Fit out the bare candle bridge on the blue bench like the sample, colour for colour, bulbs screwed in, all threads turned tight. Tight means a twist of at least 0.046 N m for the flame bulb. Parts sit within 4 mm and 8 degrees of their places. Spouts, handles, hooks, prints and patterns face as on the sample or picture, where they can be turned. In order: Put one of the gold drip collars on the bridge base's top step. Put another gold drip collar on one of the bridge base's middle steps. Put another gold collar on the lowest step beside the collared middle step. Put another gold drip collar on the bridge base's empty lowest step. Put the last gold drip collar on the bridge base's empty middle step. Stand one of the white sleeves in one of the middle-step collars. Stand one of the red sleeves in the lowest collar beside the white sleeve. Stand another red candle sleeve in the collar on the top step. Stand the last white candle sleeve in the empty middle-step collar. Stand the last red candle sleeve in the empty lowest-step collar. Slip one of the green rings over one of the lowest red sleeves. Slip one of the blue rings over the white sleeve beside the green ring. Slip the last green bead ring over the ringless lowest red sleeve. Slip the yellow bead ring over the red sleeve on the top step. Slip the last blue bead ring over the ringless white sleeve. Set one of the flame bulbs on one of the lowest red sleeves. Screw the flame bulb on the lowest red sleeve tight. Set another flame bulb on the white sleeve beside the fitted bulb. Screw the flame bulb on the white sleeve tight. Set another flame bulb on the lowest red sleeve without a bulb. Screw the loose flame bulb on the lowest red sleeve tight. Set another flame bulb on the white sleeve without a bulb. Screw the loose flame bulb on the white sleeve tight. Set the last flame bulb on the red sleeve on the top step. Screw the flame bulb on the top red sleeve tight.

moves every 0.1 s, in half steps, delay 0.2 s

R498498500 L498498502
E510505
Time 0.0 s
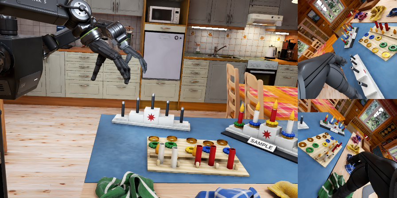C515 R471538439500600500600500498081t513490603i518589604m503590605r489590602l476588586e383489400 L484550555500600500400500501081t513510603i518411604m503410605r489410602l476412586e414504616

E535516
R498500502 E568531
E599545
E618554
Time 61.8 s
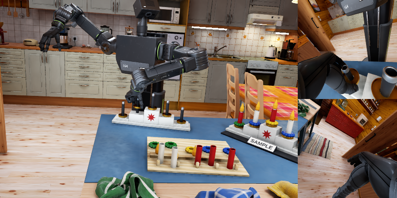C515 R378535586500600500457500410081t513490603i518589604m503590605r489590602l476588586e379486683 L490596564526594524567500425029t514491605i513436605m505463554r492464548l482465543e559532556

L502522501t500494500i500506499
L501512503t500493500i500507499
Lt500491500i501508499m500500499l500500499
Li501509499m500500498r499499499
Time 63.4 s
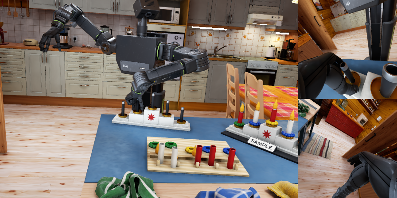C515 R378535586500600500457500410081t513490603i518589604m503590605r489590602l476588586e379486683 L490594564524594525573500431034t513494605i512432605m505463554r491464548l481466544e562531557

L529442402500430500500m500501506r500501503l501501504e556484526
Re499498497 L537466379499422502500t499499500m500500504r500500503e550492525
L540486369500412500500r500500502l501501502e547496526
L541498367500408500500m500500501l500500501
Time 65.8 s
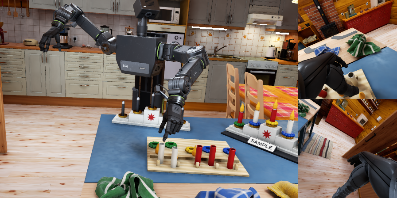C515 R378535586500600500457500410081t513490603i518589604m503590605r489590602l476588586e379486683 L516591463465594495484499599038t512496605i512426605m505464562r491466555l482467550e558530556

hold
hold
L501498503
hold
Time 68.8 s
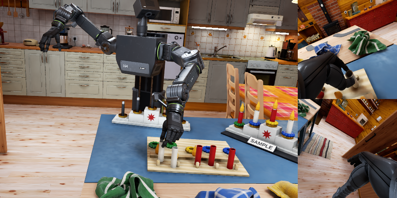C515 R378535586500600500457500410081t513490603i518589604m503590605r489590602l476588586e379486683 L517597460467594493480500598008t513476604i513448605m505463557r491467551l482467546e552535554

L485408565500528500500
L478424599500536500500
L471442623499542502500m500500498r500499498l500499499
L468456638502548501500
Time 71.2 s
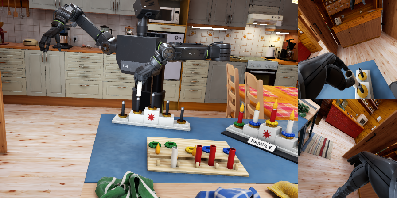C515 R378535586500600500457500410081t513490603i518589604m503590605r489590602l476588586e379486683 L491566562487594531593501537009t513476604i513448605m506462552r492465547l481465543e591524577

hold
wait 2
L501504503501500498500
L500508500502500496500
L500512500
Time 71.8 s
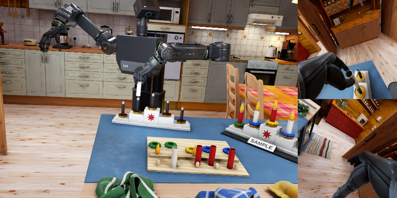C515 R378535586500600500457500410081t513490603i518589604m503590605r489590602l476588586e379486683 L491566563487594532593501537009t513476604i513448605m506462552r492465547l481465543e591524577

L500512500
L501510503t502488496i501510497r500499500
L501512503
L501514503
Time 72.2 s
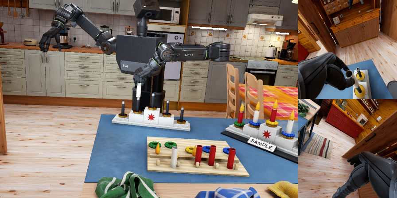C515 R378535586500600500457500410081t513490603i518589604m503590605r489590602l476588586e379486683 L491568563488594532593499537008t513476604i513448605m506462552r492465547l481465543e590524576

L501520503
L501532503
L500544500
L500548500
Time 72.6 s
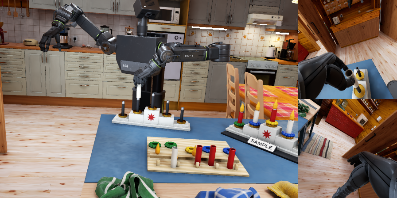C515 R378535586500600500457500410081t513490603i518589604m503590605r489590602l476588586e379486683 L491571563488594532593499537008t514475604i513447605m506462552r492464547l481465543e590525576

L502550501
L503552504
L501550503
L501548503t500489498i502511497
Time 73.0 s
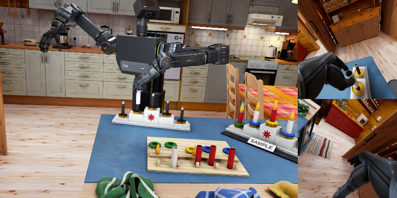C515 R378535586500600500457500410081t513490603i518589604m503590605r489590602l476588586e379486683 L491578563488594533593499537008t514475604i513447605m506462552r492464547l481465543e590526575

L501542503
L501532503
L501522503
hold
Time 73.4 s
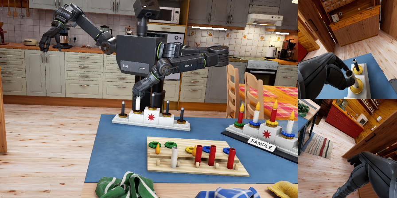C515 R378535586500600500457500410081t513490603i518589604m503590605r489590602l476588586e379486683 L491585563488594533593499537008t513475604i513447605m506462552r492464547l481465543e589528574

hold
hold
hold
Lt500492497i501509497
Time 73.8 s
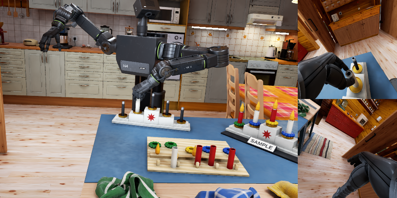C515 R378535586500600500457500410081t513490603i518589604m503590605r489590602l476588586e379486683 L491587563488594532593499537008t513475604i513447605m506462552r492464547l481465543e588529574

L502494501t500497499i500503499
L507490492500498500500t500501500i500499500
L513484480500494500500t500501500i500498500
L528484456500488500500t500502500i500498500
L542488432500480500500t500503500i500498500
L556494410500472500500t500507500i500493500m500501504r500500503l500501503
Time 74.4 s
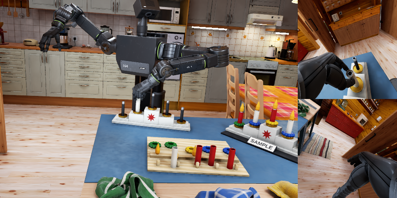C515 R378535586500600500457500410081t513490603i518589604m503590605r489590602l476588586e379486683 L492586561488594532592499538010t513477604i513445605m506462552r492464547l481465543e590529575

L566498392500464500500m500501505r500501503l501502504
L571498382498458499500i500495500r500502506l501503504
L576500377498452499500m500500505r500501504l501501504e514500517
L576502377498444499500m500500505
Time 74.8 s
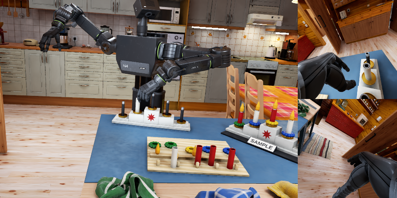C515 R378535586500600500457500410081t513490603i518589604m503590605r489590602l476588586e379486683 L499585549484594531587499549018t513482604i513440605m506463555r492464549l481466545e592530578

L577502376498438499500r500500502l500500502
L577504376498432499500m500500503
L577502376498428499500r500500502l500500501
L576502377498426499500
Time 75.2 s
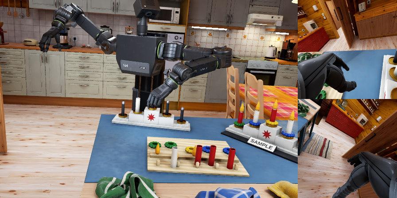C515 R378535586500600500457500410081t513490603i518589604m503590605r489590602l476588586e379485683 L510585530476594525570499571021t513484604i513438605m506463561r492466553l482467549e595530581

L576502377498424499500r500500501
Re501500498 L574504376497424501500e478488474
L574504376496424500500
L574504376496428498500
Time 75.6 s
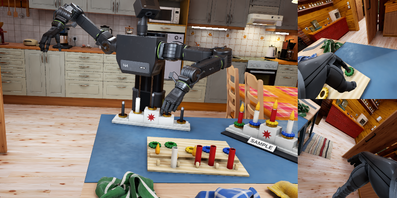C515 R378535586500600500457500410081t513490603i518589604m503590605r489590602l476588586e379485683 L523586508468594514534498594021t513484604i513438605m506463562r492466555l482467550e593530579

L574504376496434498500
L573506376498440499500
L572508377498446499500e431494442
L566510383496454498500
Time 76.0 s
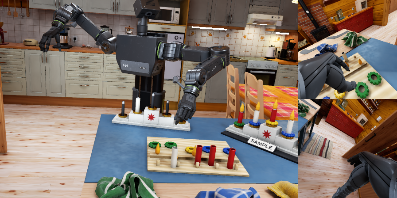C515 R378535586500600500457500410081t513490603i518589604m503590605r489590602l476588586e379485683 L533587490466594502501498600021t513484604i513438605m506463562r492466555l482467550e589528575

L560512394496462498500
L552512410496470498500
L542514427496476498500
L530516446498482499500
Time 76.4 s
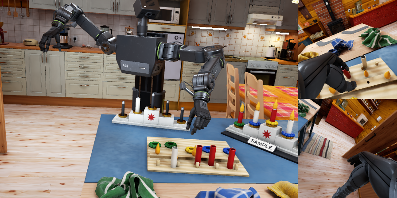C515 R378535586500600500457500410081t513490603i518589604m503590605r489590602l476588586e379486683 L544589472466594493475498597021t513484604i513438605m506463562r492466555l482467550e579528566

L519518465498486499500
L511514481
hold
hold
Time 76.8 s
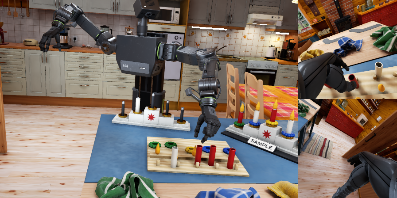C515 R378535586500600500457500410081t513490603i518589604m503590605r489590602l476588586e379486683 L550592461468594489464499593021t513484604i513438605m506463562r492466555l482467550e569533560

L499498502
hold
hold
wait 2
L496496503
